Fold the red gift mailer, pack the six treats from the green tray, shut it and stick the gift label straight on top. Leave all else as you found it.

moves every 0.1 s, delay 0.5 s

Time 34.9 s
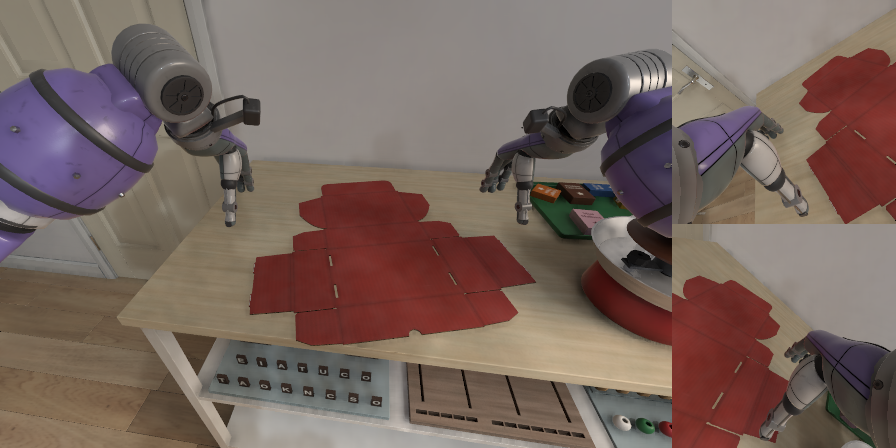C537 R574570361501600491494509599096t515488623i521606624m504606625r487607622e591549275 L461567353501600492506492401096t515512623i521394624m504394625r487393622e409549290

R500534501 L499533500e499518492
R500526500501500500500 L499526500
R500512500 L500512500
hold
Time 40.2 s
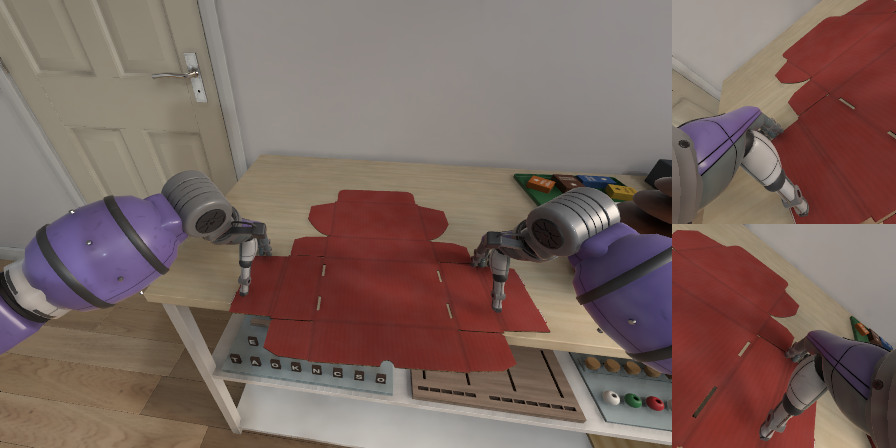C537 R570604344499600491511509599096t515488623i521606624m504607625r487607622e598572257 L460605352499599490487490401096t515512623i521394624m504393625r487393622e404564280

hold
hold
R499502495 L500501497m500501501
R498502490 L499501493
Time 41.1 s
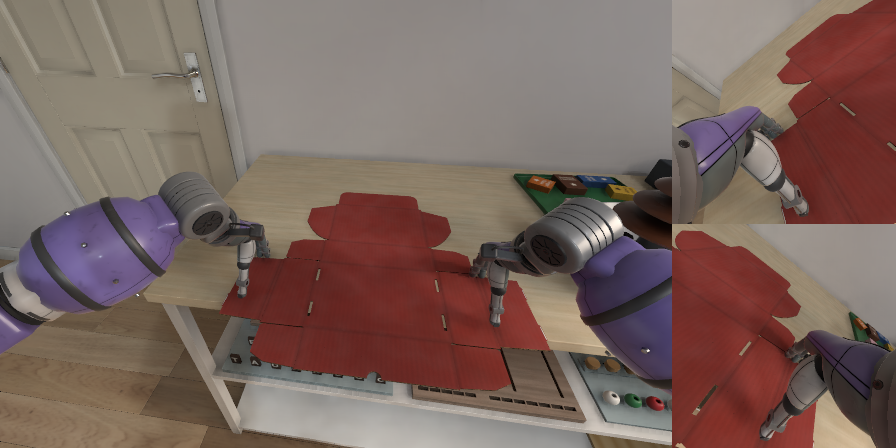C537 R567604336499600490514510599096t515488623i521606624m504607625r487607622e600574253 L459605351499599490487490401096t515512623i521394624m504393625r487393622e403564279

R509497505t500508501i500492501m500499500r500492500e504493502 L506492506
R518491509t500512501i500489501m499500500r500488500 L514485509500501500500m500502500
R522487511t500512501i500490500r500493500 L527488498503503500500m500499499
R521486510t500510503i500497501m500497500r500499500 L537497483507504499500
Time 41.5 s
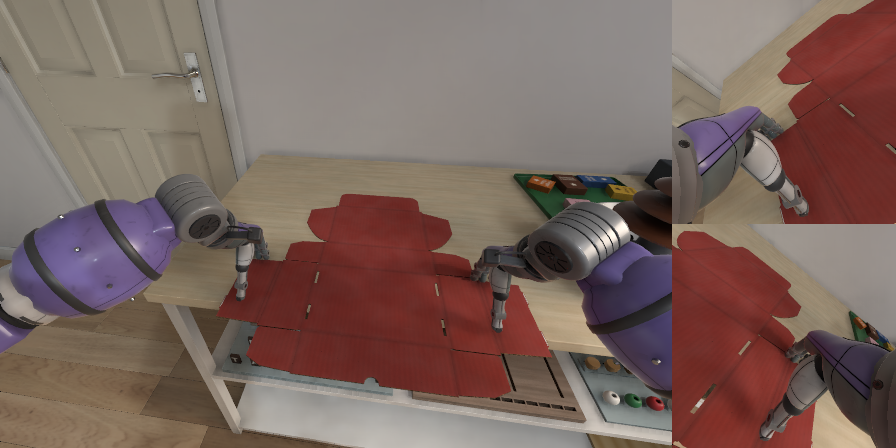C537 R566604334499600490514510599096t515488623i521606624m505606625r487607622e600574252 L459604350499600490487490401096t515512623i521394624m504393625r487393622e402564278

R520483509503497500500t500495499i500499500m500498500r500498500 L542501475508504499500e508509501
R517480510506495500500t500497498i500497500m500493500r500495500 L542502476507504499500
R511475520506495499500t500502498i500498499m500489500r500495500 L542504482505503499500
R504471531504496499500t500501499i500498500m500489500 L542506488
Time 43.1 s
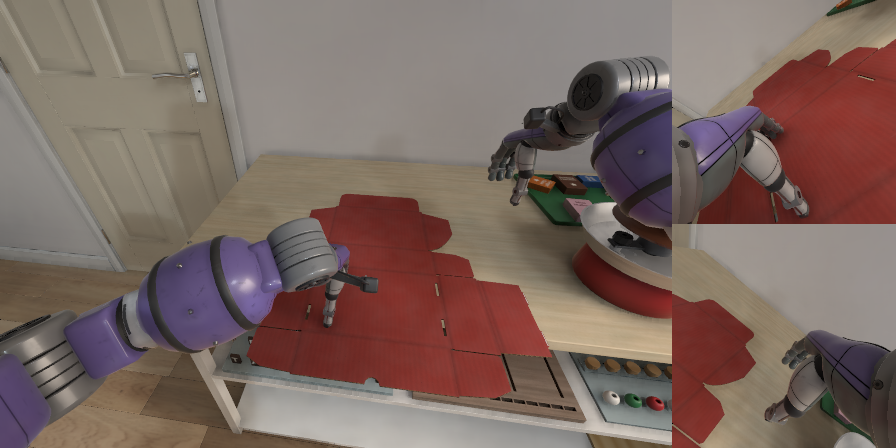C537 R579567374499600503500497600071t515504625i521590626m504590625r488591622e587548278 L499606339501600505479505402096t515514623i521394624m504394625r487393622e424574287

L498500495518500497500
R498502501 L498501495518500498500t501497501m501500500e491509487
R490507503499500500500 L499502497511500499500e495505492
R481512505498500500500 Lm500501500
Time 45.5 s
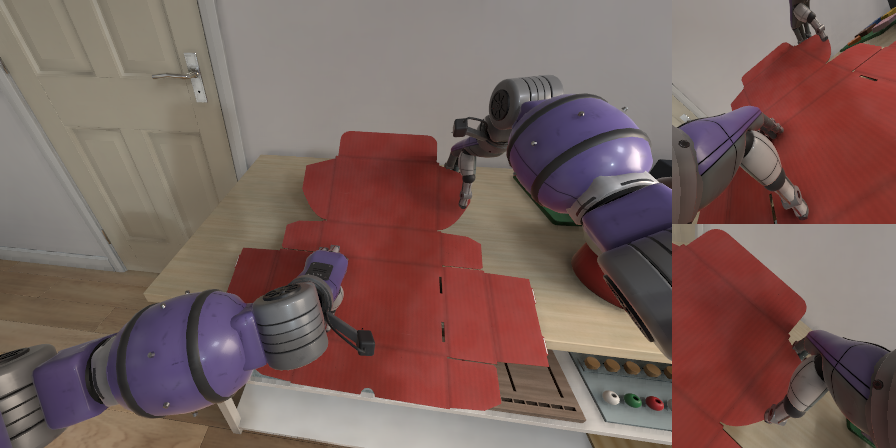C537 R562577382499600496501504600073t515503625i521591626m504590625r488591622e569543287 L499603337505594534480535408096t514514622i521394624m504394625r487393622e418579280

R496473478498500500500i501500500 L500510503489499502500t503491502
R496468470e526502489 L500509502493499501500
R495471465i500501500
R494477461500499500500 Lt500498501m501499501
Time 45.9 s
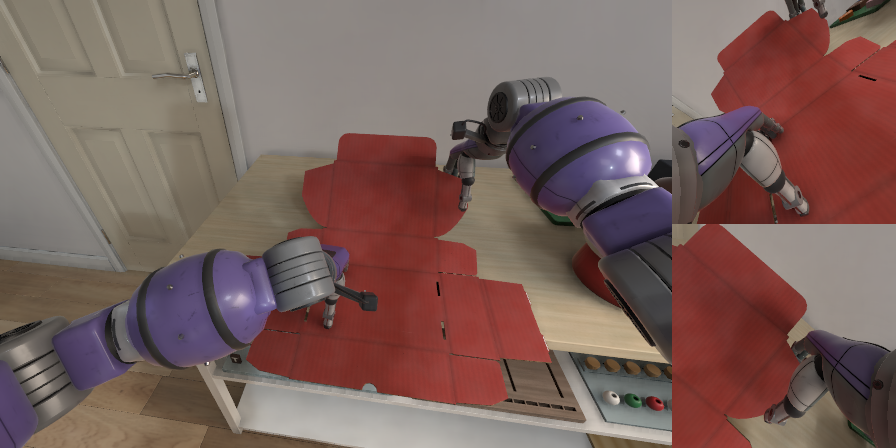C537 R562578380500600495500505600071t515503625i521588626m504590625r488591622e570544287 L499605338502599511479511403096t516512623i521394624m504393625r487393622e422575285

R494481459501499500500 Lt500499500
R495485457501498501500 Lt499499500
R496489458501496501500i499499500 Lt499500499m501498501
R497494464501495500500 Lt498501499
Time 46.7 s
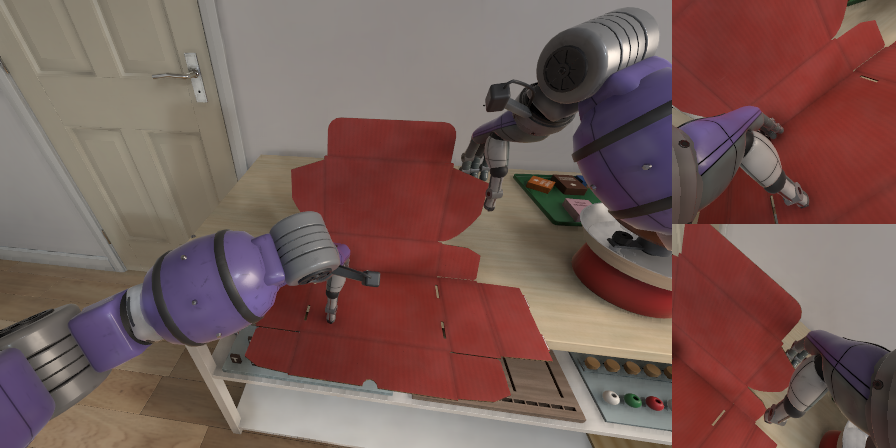C537 R558560354500600496499504600073t515503625i522591625m504590625r488591622e589551277 L500606339500600501480501402096t518506624i521394624m504395625r487393622e425573288

R503504526498502500500 Lm501497502
R503506532498502500500i500498500 Lt498499501
R503506533499502500500i500498500
R503509533499502500500 Lm501496501
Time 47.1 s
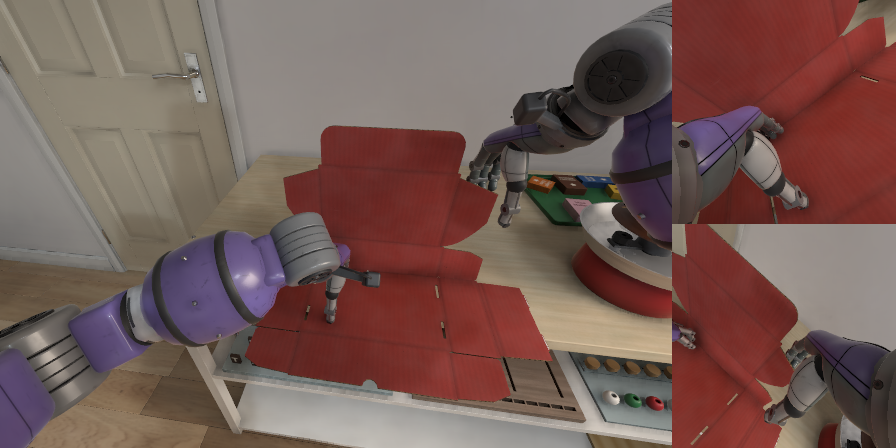C537 R557558342500600499493501600073t515503625i521592625m504590625r488591622e595555271 L500606339500600502480502402096t517507623i521394624m504395625r487393622e425573288

R504512533499503500500 Lm501496500
R504514532498503500500 Lt499500499
R503514531498502499500 Lt499501499m501495500
R503517529
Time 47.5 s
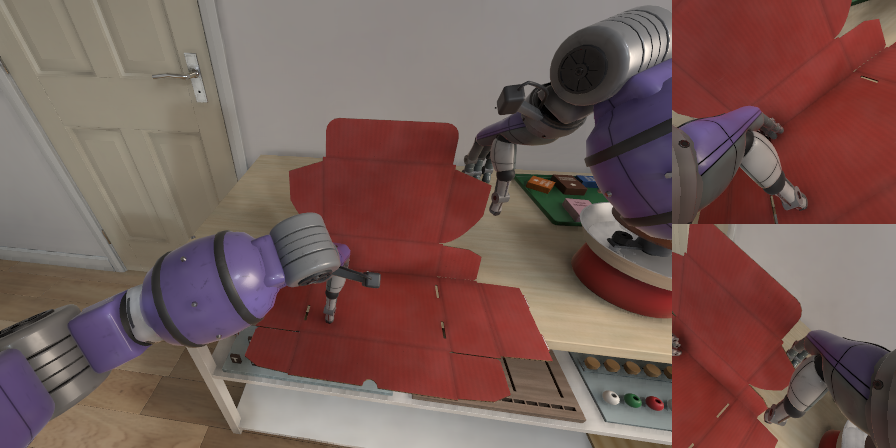C537 R558560352500600496496504600072t515503625i521591625m504590625r488591622e590552275 L500606339500600502480502402096t515507624i521394624m504395626r487393622e425573288

R503520526 Lt499500500
R504522526 Lm501495500
R504520524 Lt500499501
R502513515i500500501
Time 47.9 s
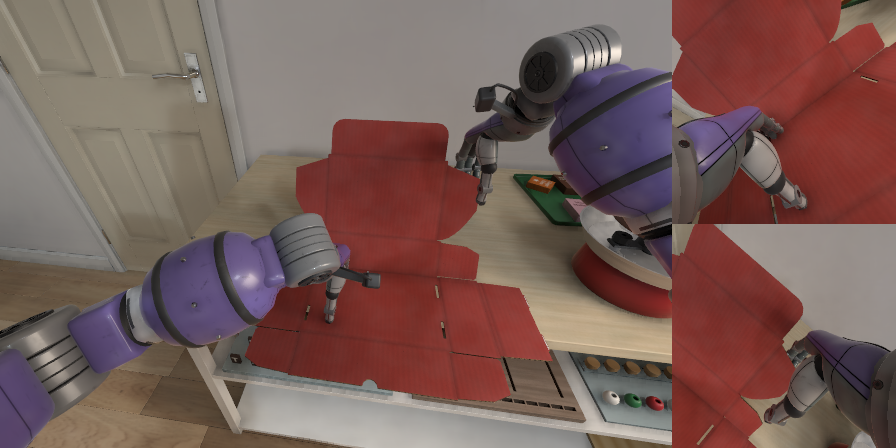C537 R560564365499600493499507600072t515503625i521590625m504590625r488591622e583549281 L500606339500600502480502402096t515507624i521394624m504394626r487393622e425573288

R501506506
Lt501500500m501494499
Lt501501499
R500501502
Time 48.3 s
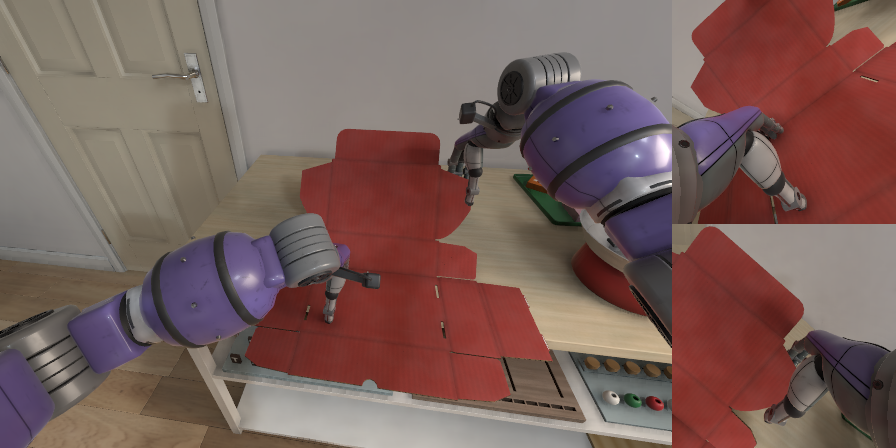C537 R561572376500600492500508600072t515503625i521590625m504590625r488591622e574545285 L499606339500600502480502402096t515507623i521394624m504394626r487393622e425573288

Ri500500499
Lm501495500
Rt500501500i500503500m500497500r500497500 L499507499
R500501502t500507500i500503500m500491500r500491500 L498497498497501500500
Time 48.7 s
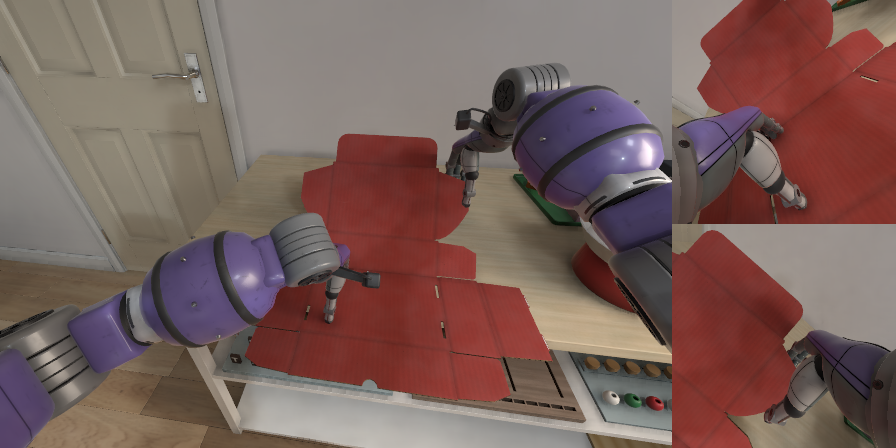C537 R561574378500600493500507600072t515503625i521591626m504590625r488591622e571544287 L499606339500600502480502402096t515507624i521394624m504394625r487393622e425573288

R500501503500501500500t500510500m500495500r500490500 L494488498498502500500m501497501
Rm500495500r500495500 L478488503500501500500t500503500m500501501
R500500501t500502500i500496501 L462494506t500504500m499504500e467489490
Rt501515498i500486500m500493499r500499500 L455499508500500500500m499504500
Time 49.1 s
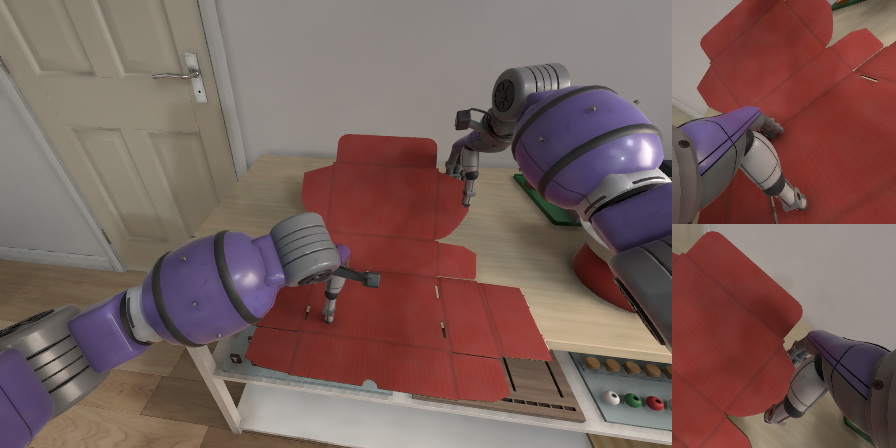C537 R561574378500600493500507600072t515503625i521591625m504590625r488591622e571544287 L499606339500600501480501402096t515508623i521394624m504393625r487393622e425573288

R500500502t502531493i500477499m500488498 L454498509501500499500m499503500
Rt503539488i500475497m500487497r500498500 L455499508
R500500501t499488501i500501500m500504501r500499500 L454499508501500500500
Ri500510501 L455499508501500500500
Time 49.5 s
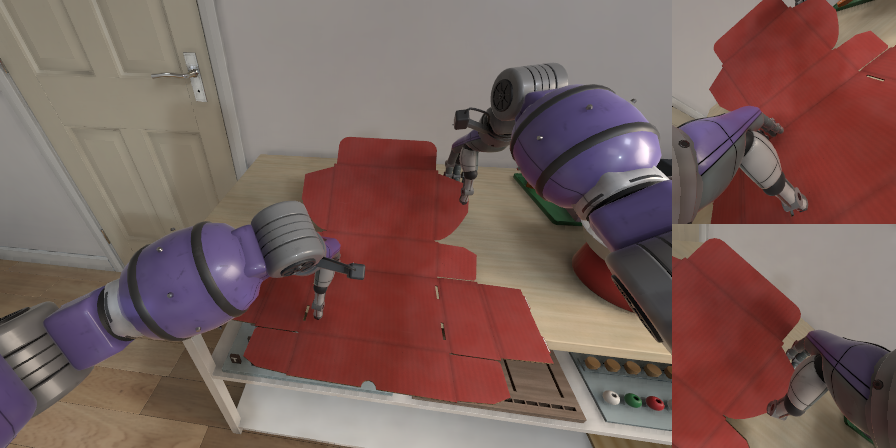C537 R561574379500600493501507600061t515512625i521593625m504583626r488582622e571543287 L493602339500600501479501402096t516510623i521394624m505390625r487393622e421572287

Ri500511501 L459501507501500500500e474486481
R500500500500501500500t499489501 L476507504e485492488
L492513501
L500516500
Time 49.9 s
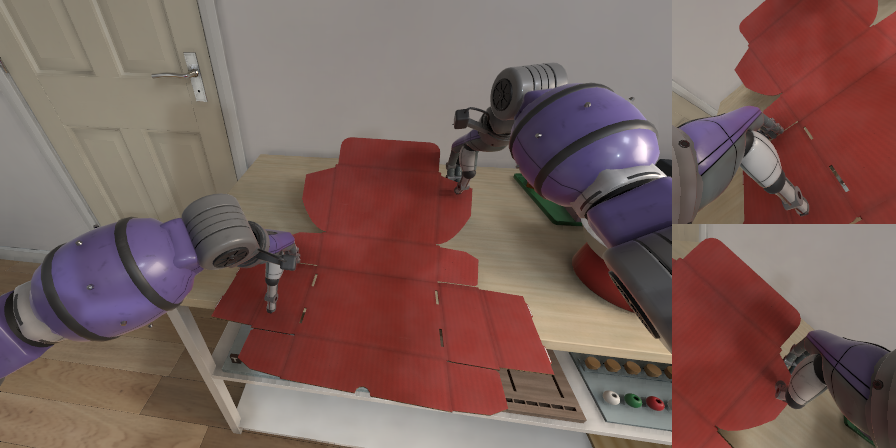C537 R561574379500600493501507600010t518544617i521569624m504571623r488581622e570542287 L473602343501600502478502402096t516512623i521394624m504393625r487393622e405567279

R500500500 L501515500
R499496497 L500510500
R498491491 Lt500499501
R497482479i500499500e523508490
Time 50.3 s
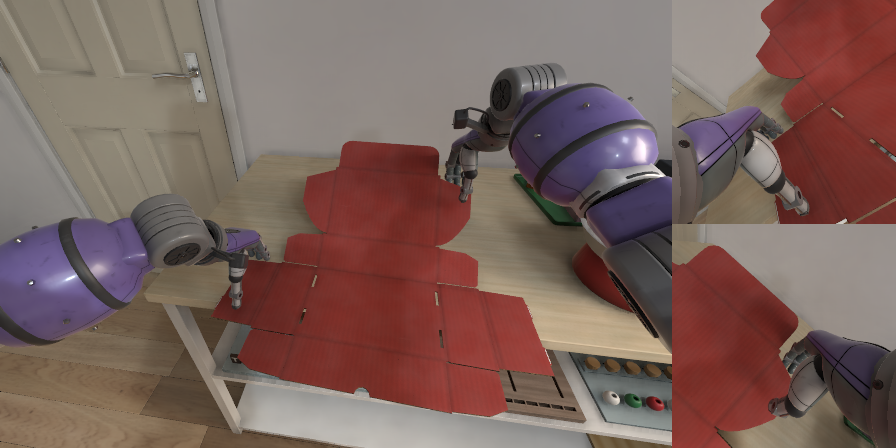C537 R561574380500600493501507600051t515515624i521581625m504580626r488581622e570542287 L460603345501600503478503402096t516512623i521394624m504394625r487393622e395562272

R495473467 Lt500498501
R494474460501500500500 Lt500497501m500498500
R493478456501499501500
R494485454501497501500 Lt500497501
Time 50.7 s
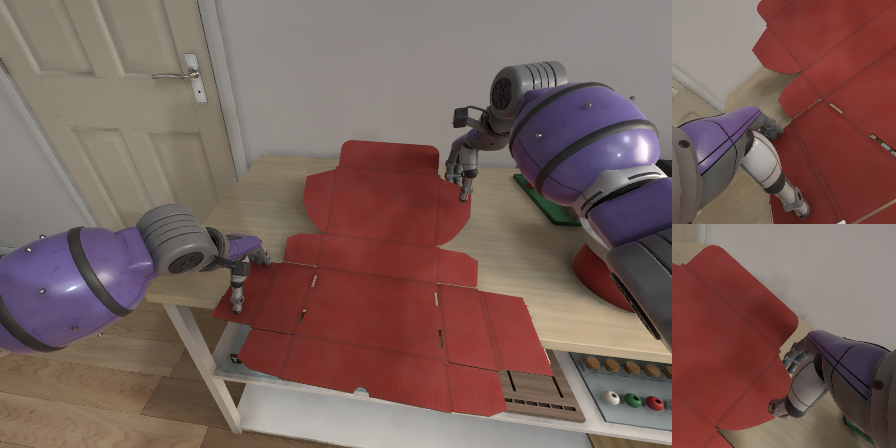C537 R561573379500600493501507600052t515514624i521581625m504581626r488581622e570543287 L459606346501600504478504402096t515514622i521394624m504395625r487393622e395564272

R494489453501496500500i501498500 Lm501498501
R494495453502494500500 Lt501497501
R495500452502491501500i500497500e527514474 Lt501496501
R496506452503490501500i500497500
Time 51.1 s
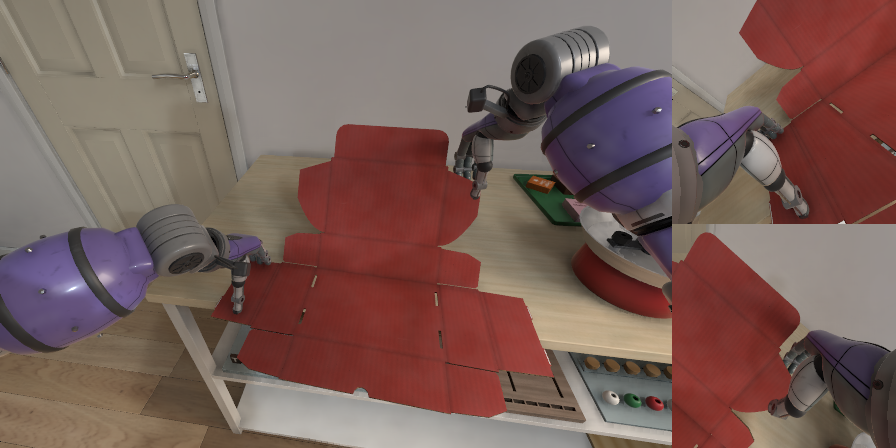C537 R559563364500600495501505600053t515513624i521581625m504581626r488581622e581547282 L459606346501600504478504402096t515514623i521394624m504394625r487393622e395564272

R495511453503490501500 Lm499498500
R496517454504488501500 Lm499498500
R497523457505486502500 Lt502496502
R498527462504485502500 Lt502495502
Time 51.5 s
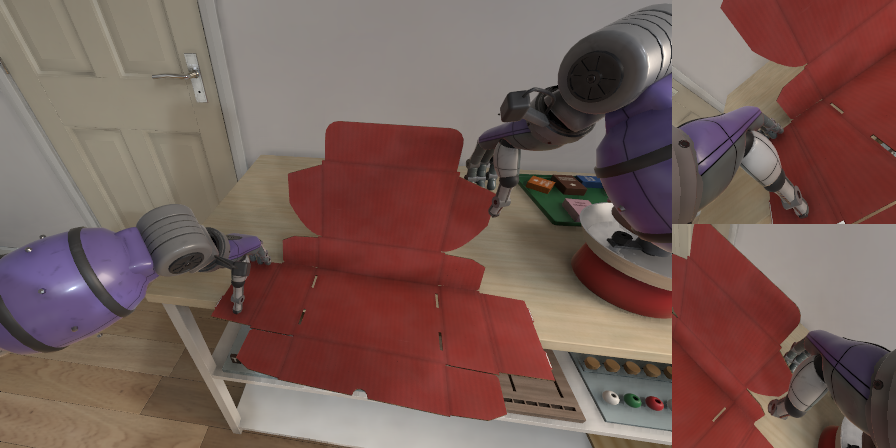C537 R556559343501600500494500600053t515513624i522581625m504581626r488581622e592554273 L460606346501600504478504402096t514513623i521394624m505394625r487393622e395564272

R499527469503486502500 Lm499498500
R499517483501491501500i499498500
R499507495
Lm499498500
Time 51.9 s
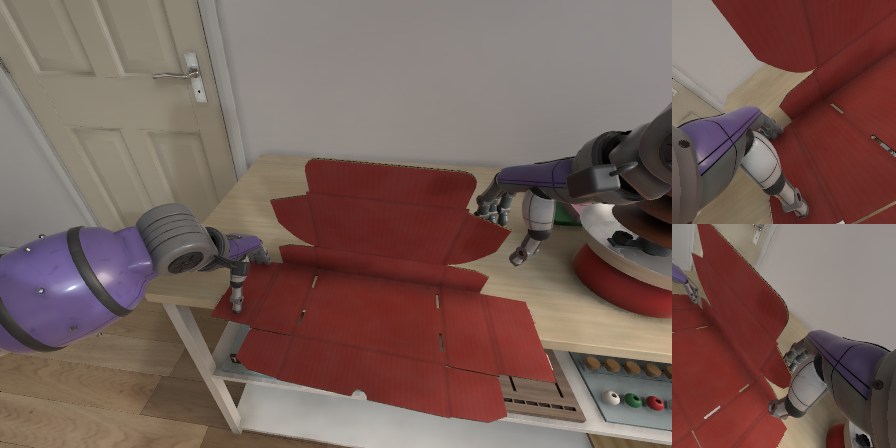C537 R555564323499600508477492597052t515513624i521580625m504581626r488581622e604561258 L460606346501600504478504403096t514513622i521394624m505394625r487393622e395564272

R500501501 Lt503496501m498498500
hold
Ri501500500 Lt503495501
R500501502 Lm499499501
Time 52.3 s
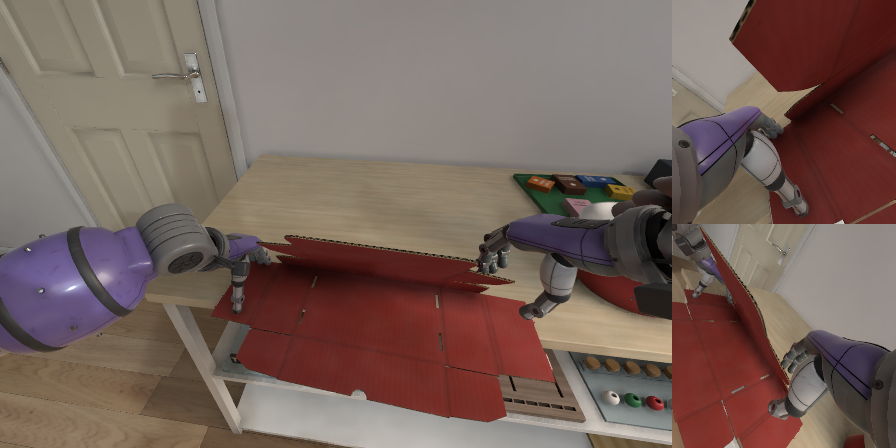C537 R554572312496599512463487592052t515513624i521580625m504581626r488581622e611567240 L459606346501600504478504403096t514512623i521394624m505393625r487393622e395564272

R501502503
Lt503494502
Ri500500499 Lt503493502m499500500
Lt503492502
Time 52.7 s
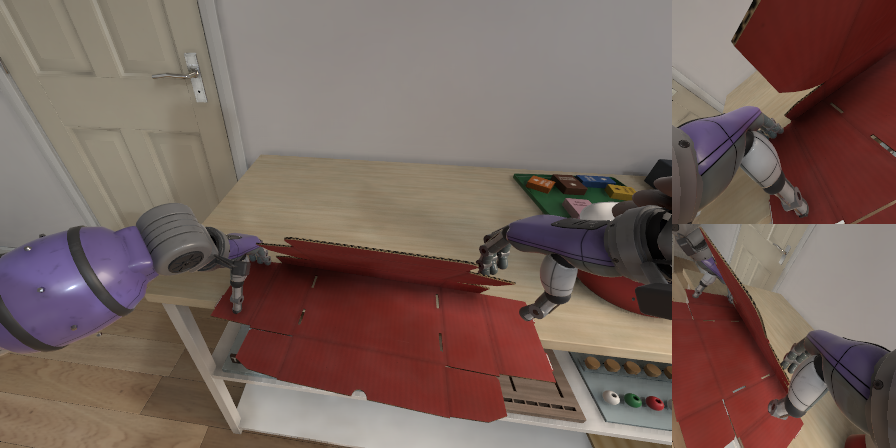C537 R554572312495599511462488592051t515513624i520579625m504581626r488581622e612567240 L459606346501600503478503403096t515513623i521394624m504393625r487393622e395564272

Lt503493502
R499509495500496500500 Lt503494501
R499523485501490501500i500500501 Lt503495501m499501501
R500536480501485501500
R501542484499484500500
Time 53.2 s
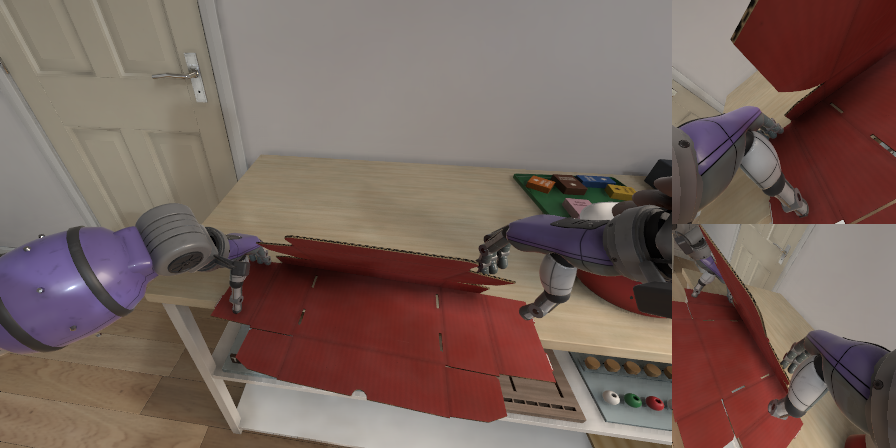C537 R554573312495599511462488592052t515513624i521580625m504581626r488581622e612567240 L459606345501600504478504403096t515513622i521394624m504393625r487393622e395564272

R501545491497484498500 Lt503495501m499502501
R502546500495484496500
R502536504496487496500 Lm499503501
R501518503i499498500
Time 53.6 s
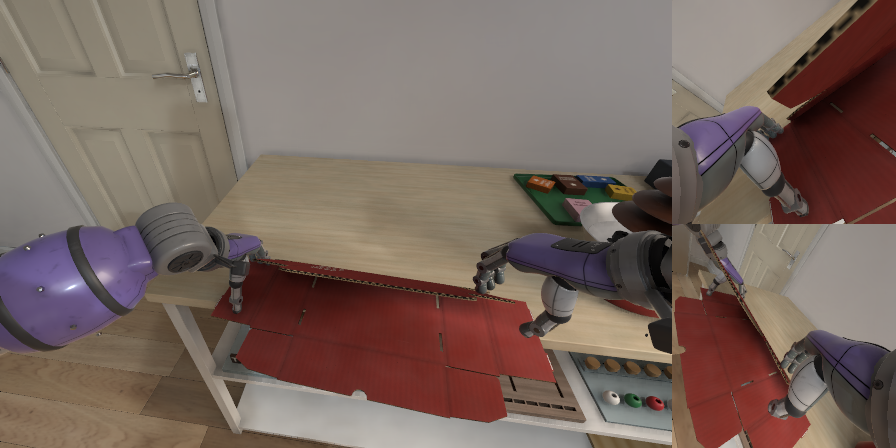C537 R554579308494599512454486588052t515513624i521581625m504581626r488581622e613568234 L459606345501600503478503403096t515513622i521394624m504392625r487393622e395564272

R500494500500503501500
R499472498502510503500 Lm499503501
R498458503504515503500i500499500
R499454512503517502500 Lm499504501
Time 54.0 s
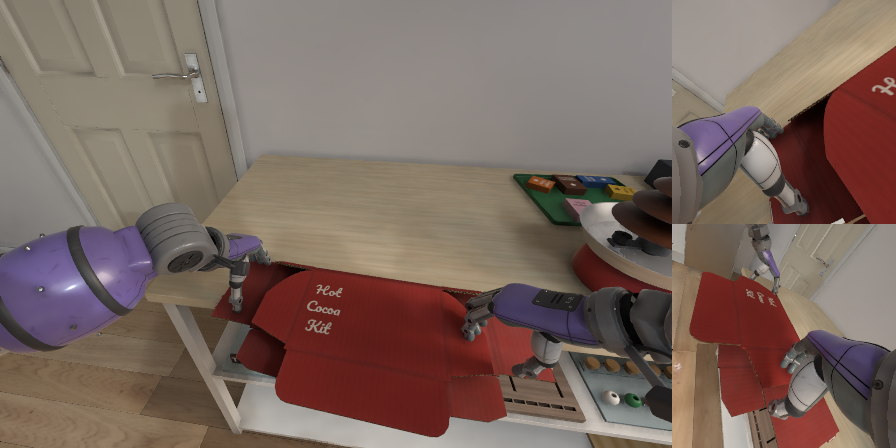C537 R555597305495600506434492574053t515513624i521582626m504581626r488581622e614570225 L459606345501600503477503403096t515513622i521394624m504392625r487393622e395564272

R500458519501515501500
R500471520499510500500
R500478520498507499500 Lt503494502m499504501
R500480519498507499500i501500500
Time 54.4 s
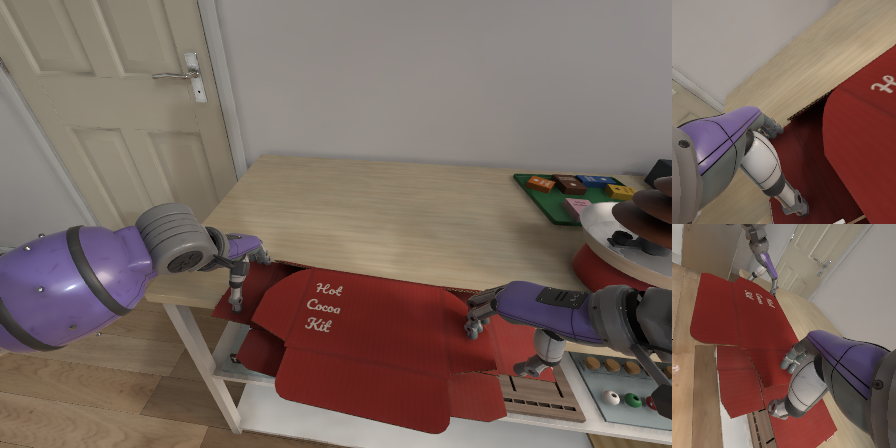C537 R555592304493599509439489578052t515513624i520580625m504581626r488581622e615569225 L459606345501600503478503403096t515513622i521394624m504392625r487393622e395564272

R501481520498506499500 Lm499505501
R502484522497505498500
R502485524497505498500 Lt503494501
R501486523497505499500
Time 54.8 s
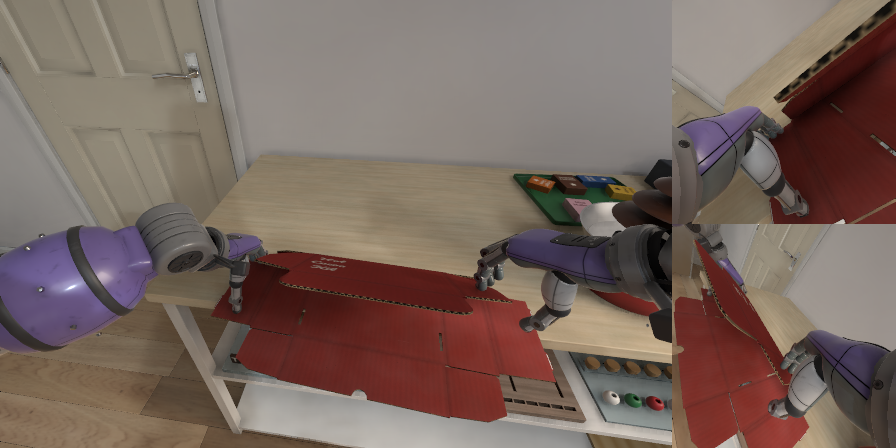C537 R555576312494599511455487589052t515513624i521580626m504581626r488581622e613567235 L459606345501600503478503403096t515513622i521394624m504393625r487393622e395564272

R501487524497504499500i500501500
R502490525497503498500 Lt503495501
R503491527497502498500
R503492526497502499500 Lm499506501
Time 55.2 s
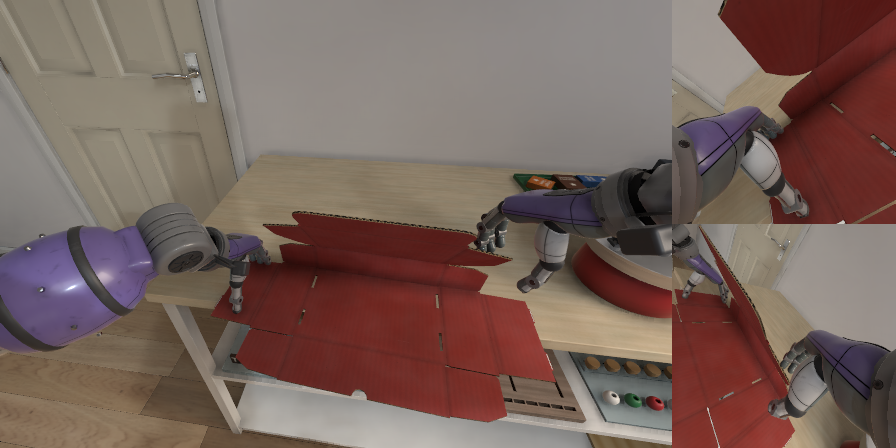C537 R556568320497600507463492593052t515513624i521580626m504581626r488581622e609564248 L459606346501600504478504403096t515514622i521394624m504393625r487393622e395564272

R504494533498502499500
R506497543
R507500548500498500500
R508504545501494500500
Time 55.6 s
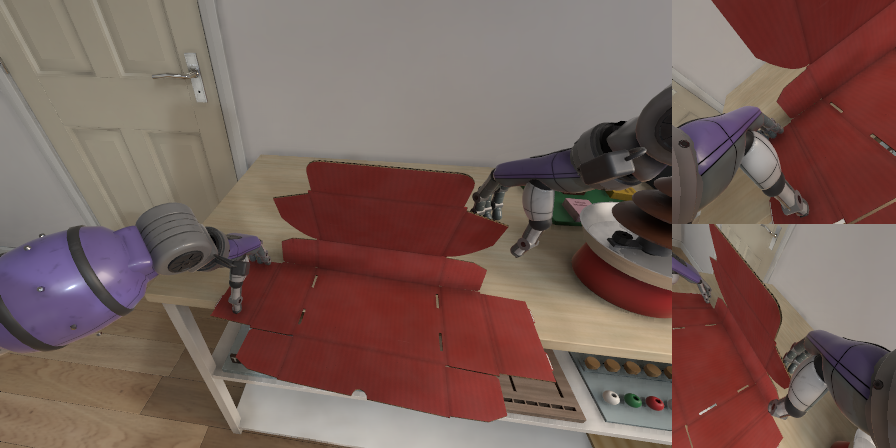C537 R557563331499600502468498595052t515513624i521581626m504581626r488581622e603560259 L459606345501600503477503403096t515513622i521394624m504393625r487393622e395564272

R506505532502494500500 Lm499506502
R503504515
hold
Lm500507501
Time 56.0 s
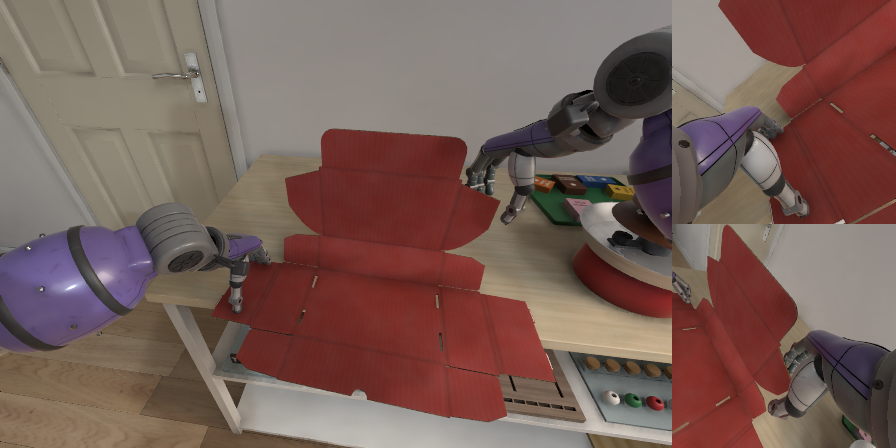C537 R558560343500600499470501595052t515513624i521581626m504581626r488581622e597555269 L459606346501600503477503403096t515513622i521394624m504393625r487393622e395564272

R500501502
hold
hold
hold
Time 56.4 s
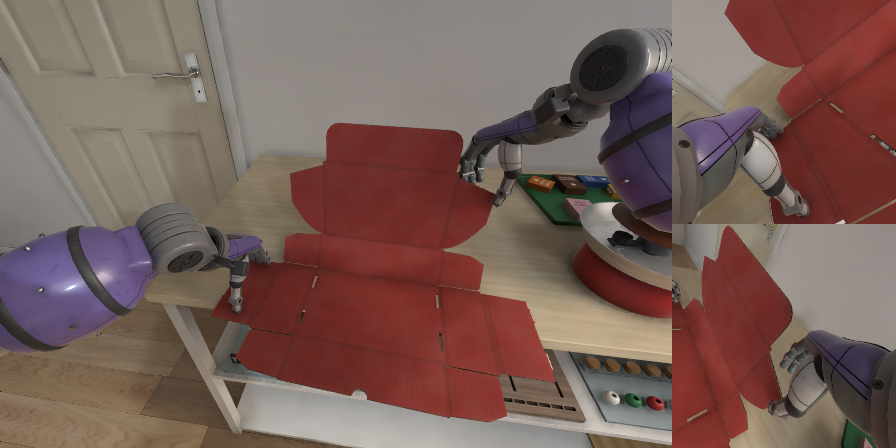C537 R561561357500600500464500593052t515513624i521581626m504581626r488581622e591551275 L459606345501600503477504403096t515513622i521394624m504393625r487393622e395564272

Lm499507502
R499500501
hold
Lt502495501
R500501501
Lm499508501
R501501501t500499500i500501500m500501500r500501500 L500509499
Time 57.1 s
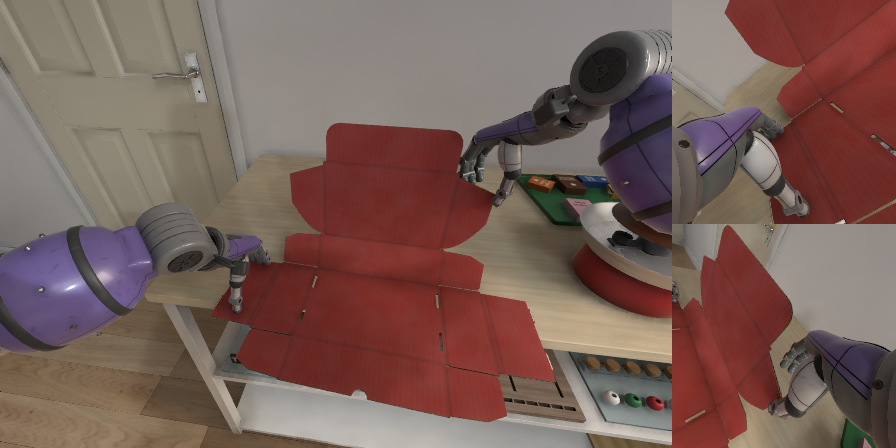C537 R561562357500600500464500593052t515513624i521581626m504581626r488581622e591551275 L459606346501600503478503403096t515514622i521394624m504393625r487393622e395564272

R515505498499495500500t500493500i500506500m500506500r500507500 L500500499
R535511494499487500500t500488500i500512500m500512500r500512500 L500487499
R548515492500483500500t500484500i500516500m500516500r500516500 L505483499500504500500m500505501
R549515491500483500500t500483499i500517499m500517499r500517500 L512488498500511500500t499502501m501496500
R536524491498488500500t500486499i500513499m500514500r500510500 L515496498500515500500t498503500m501494499
R518537491496495501500r500508499 L516498499500515500500m501494499
R510546491495500501500m500504500 L516499498499516501500t499501500m500497499
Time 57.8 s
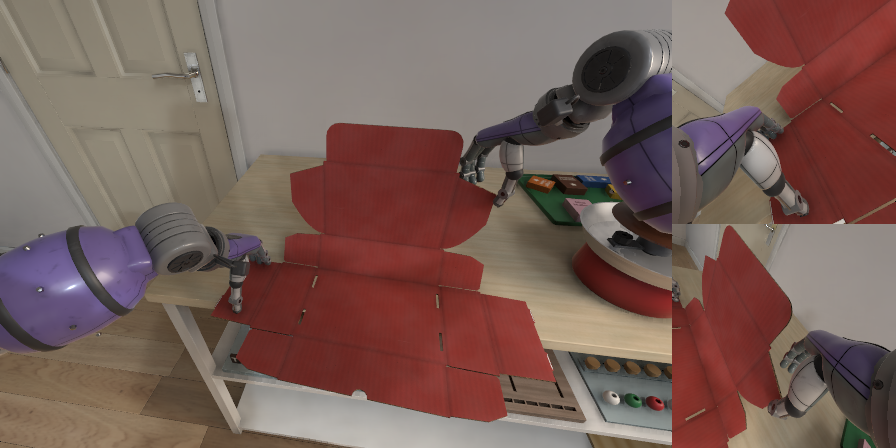C537 R563562356500600500461500592056t515512624i521582626m504582626r488583622e592551274 L460606345501600503478503403096t516511622i521394624m503396626r487393622e395563272

R508547492495501500500r500503500 L516498498499516501500
R498544494493500501500 L516498498499516500500
R485540498490500501500 L516498497499515500500
R484526500492501501500 L516498498499515500500e506496508
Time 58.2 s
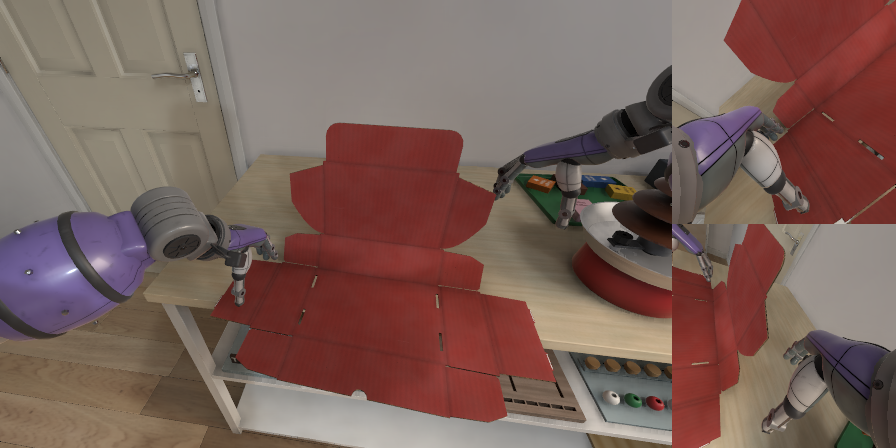C537 R582570352500600499441501581096t515491624i522604625m504603625r488603622e598552269 L463601344501600503465503406096t516511623i521394624m504397626r487393622e396562273

R492511500 L517498498499516500500
L516498498500516500500
L516499497500515500500
L518499498499515500500
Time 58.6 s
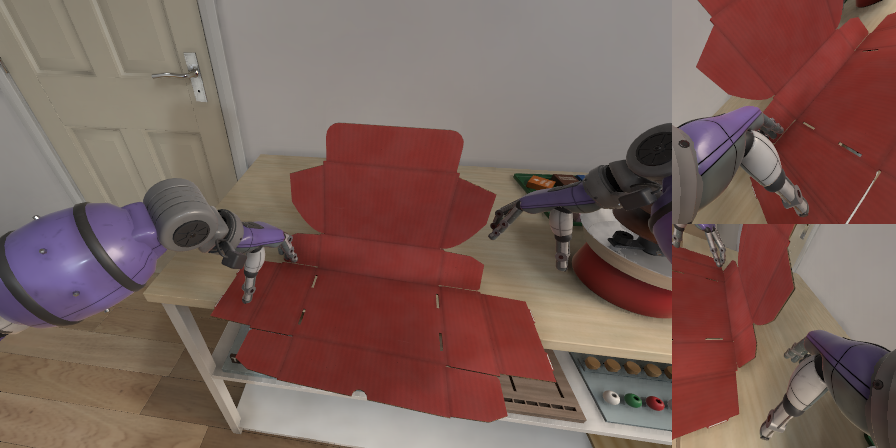C537 R584590349498599490441507580096t515488623i521604625m504607625r487607622e598560266 L471600343500600502443501418096t515512623i521394624m504394625r487393622e398562276

L523500500499516500500
L525501501500516500500
L525501502501516499500
L525502502500516499500
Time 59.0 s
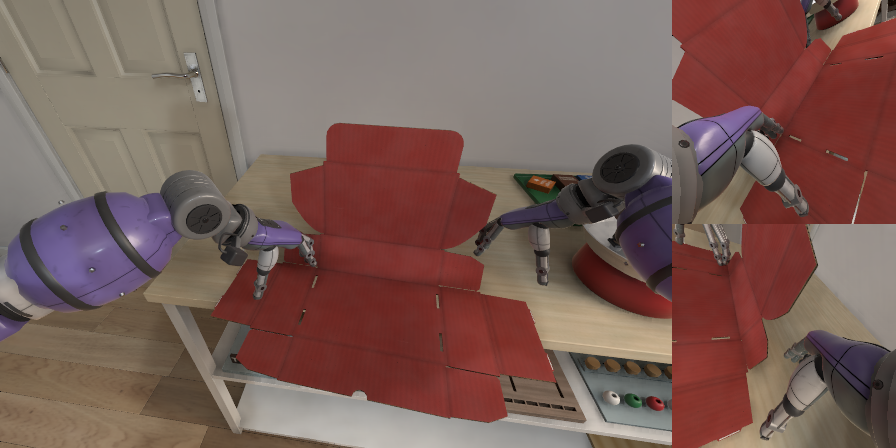C537 R580596348497598483441512580096t515488623i521604625m504607625r488607622e595562267 L477599343500600500428500431096t515512623i521394624m504394625r487393622e402561280

L526502501500516500500
L526501501500516500500
L526501501500516499500
L525501501501515499500
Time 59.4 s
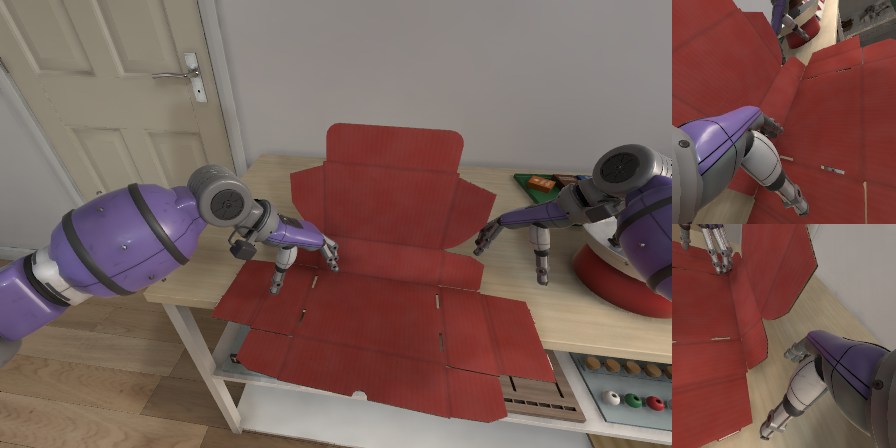C537 R580596348497598483441512580096t515488623i521604625m504607625r488607622e595562267 L487599342500600500412500453096t515512623i521394624m504394625r487393622e409562285

L525501501501515499500
L518507501500511500500
L508516501500505500500
L501521500
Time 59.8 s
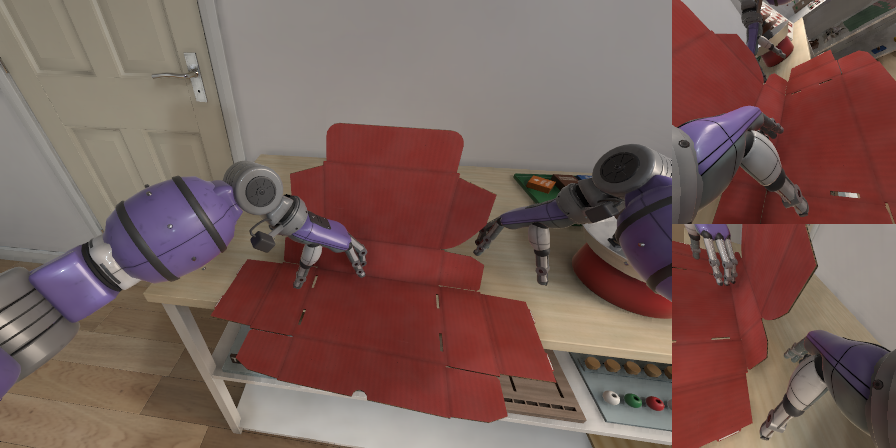C537 R580596348497599483441512580096t515488623i521604625m504607625r488607622e595562267 L498600343501600500403501476096t515512623i521394624m504394625r487393622e420563291

L499520500
L499513500
hold
L499511500m500499501
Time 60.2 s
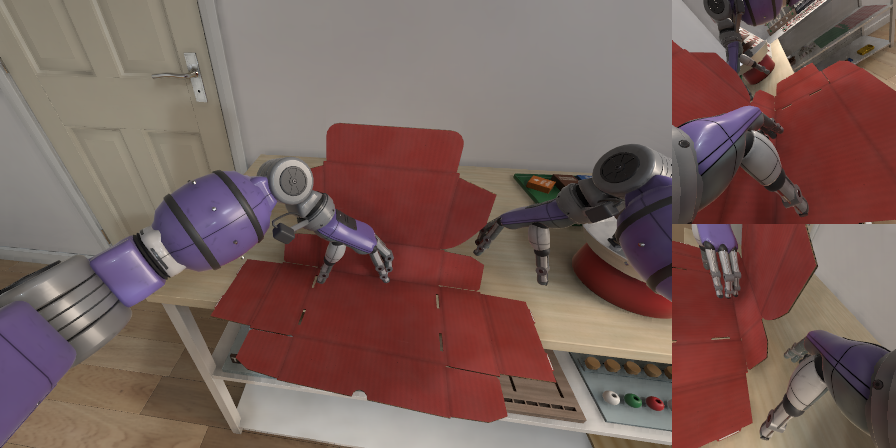C537 R580596348497599483441512580096t515488623i521604625m504607625r488607622e595562267 L508600343502600500400502496096t515512623i521394624m504394625r487393622e431563295

hold
Lt500498501r499499500
hold
Lm499498501r498499500
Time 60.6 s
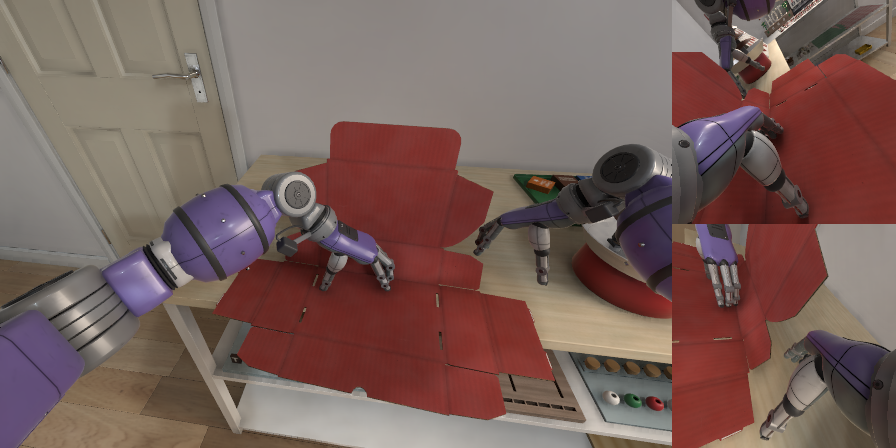C537 R580596348497599483441512580096t515488623i521604625m504607625r488607622e595562268 L509606344503600501400503498096t515513623i521394624m504394625r488393622e432566295

Lt500497501
Re495505502
R498502498
R488506486499504500500e502520486 Lm499497501
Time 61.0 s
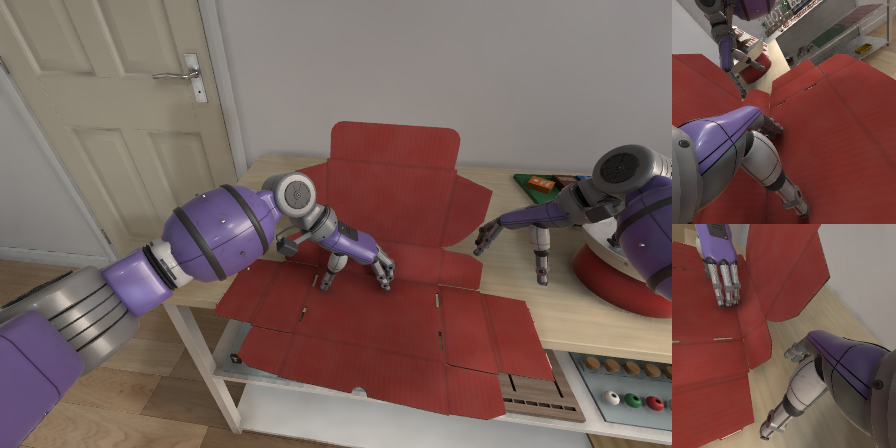C537 R580596348497599483441512580096t515488623i521604625m504607625r488607622e595562268 L509606344503600501400503498096t515514623i521394624m504395625r488394622e432566295

R481507475500507500500 Lr498499499
R482505471 Lt500496501
R487502471 Lr499499499
R489502471499500500500i500502499 Lm500497501r499499500
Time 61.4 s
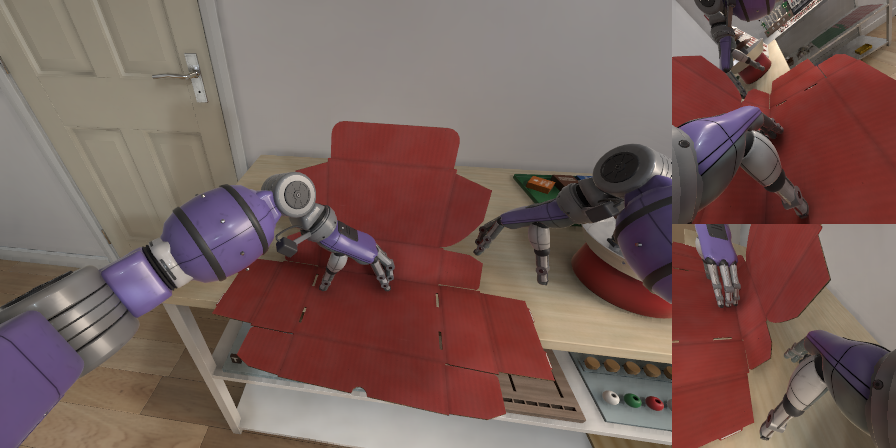C537 R580596348497599483441512580096t515488623i521604625m504607625r488607622e594562268 L509606344503600501400504498096t515513623i521394624m504394625r488394622e431566295

R489502473i500503499
R486502476501499500500
R481502481503499500500 Lt501496502m500496501
R475504487504499499500 Lr497498500
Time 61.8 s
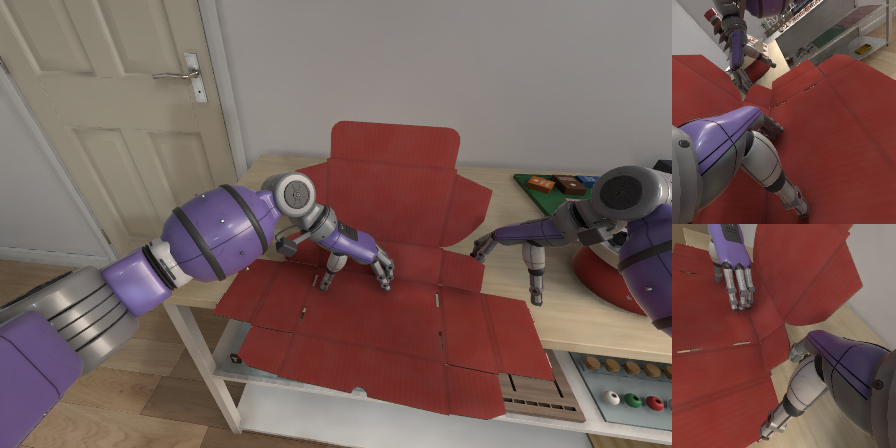C537 R573598338496599484447511584096t515488623i521604625m504607625r488607622e597571259 L509606344504600501400504498096t515513623i521394624m504394625r487393621e431566295

R471506494506499499500i501501500 Lr496498500
R470508500508499498500i501500500 Lt501496501m500496500
R470509506509500498500
R470509512506500499500
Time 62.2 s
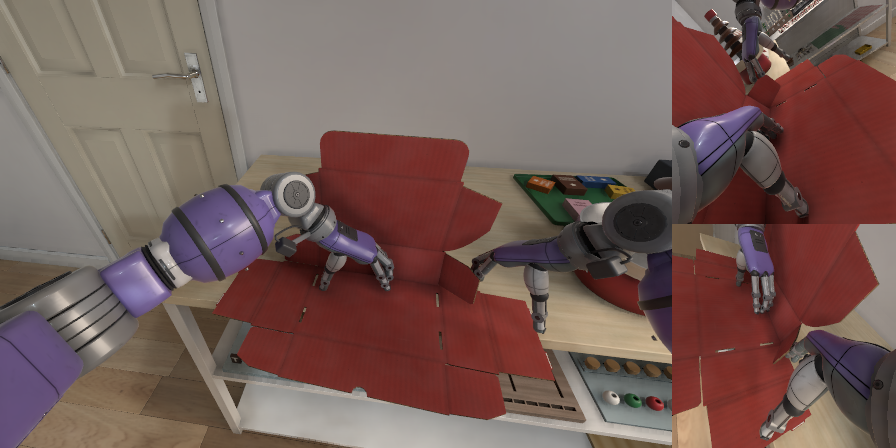C537 R567598326497599486447510584096t515488623i520606624m504607625r488607622e601576250 L509606344504600501400504498096t515513623i521394624m504394626r489393621e431566295

R473509515i501502499
R484506511 Lm500496499
R498502504i500501500 Lt501495501
R513500495r500502499
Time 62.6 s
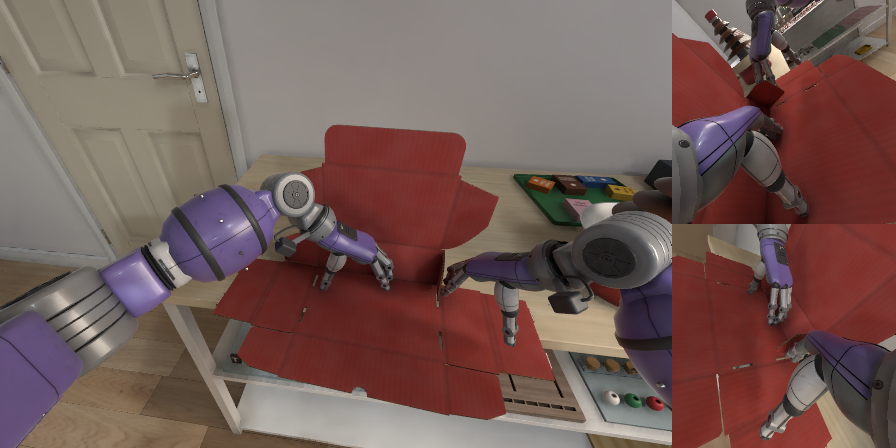C537 R555600324500600496446503584096t515488623i521605624m504607625r488607622e600580246 L509606344504600501400504498096t515513623i521394624m504394626r488393622e431566295

R524498489 Lr499500500
R530497487 Lt500494502
R533496487 Lt500493502
R535495487 Lr499501500
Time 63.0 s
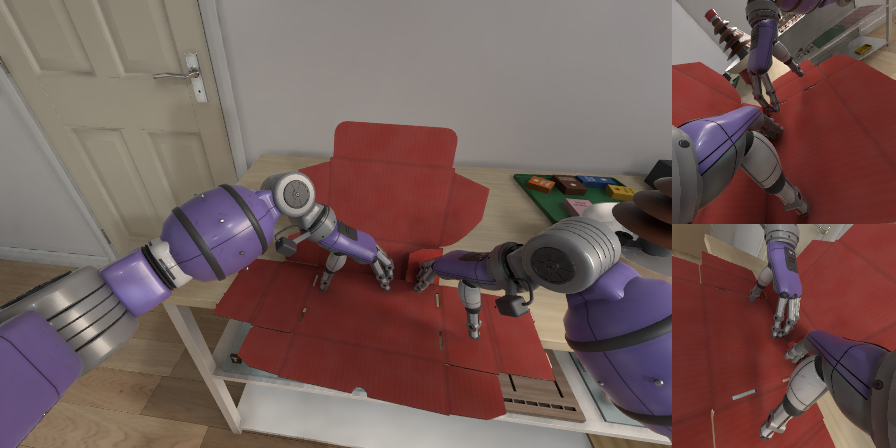C537 R546603328500600500446500584096t515488623i521603625m504606625r487605622e593584250 L509606344504600501400504498096t515513623i521394624m504394626r487392622e431566294

R534495483500499501500
R525498472502497502500 Lt500494501m499498501r500501500
R514500462503496503500 Lt500495501
R510501456504495503500 Lr500502501
